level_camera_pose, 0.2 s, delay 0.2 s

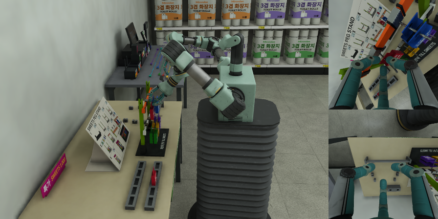R 30 738 2085, -5 100 -4, -57 -6 -82, 44, tips 0 -30 147, 26 15 147, -26 15 146. L -87 753 1656, -68 73 5, 42 34 84, 16, tips 0 16 147, 14 -8 147, -14 -8 146. Base. Camera 1052, -1 44 90, 100 3 0
R507685771495600496443494418044t500500500i500500500m500500500 L478688664432573505542534584016t500500500i500500500m500500500 B500500500

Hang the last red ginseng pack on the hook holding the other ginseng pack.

R508685771495600496443494418044 L482685651441580506541524588017t500501500
